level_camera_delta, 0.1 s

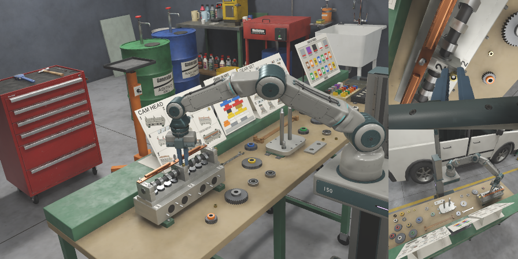R -106 721 1365, 0 100 0, 98 0 -20, 12. Base. Camera 906, -4 40 92, 100 9 0

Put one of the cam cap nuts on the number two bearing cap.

R502500498500557499488 B500500500
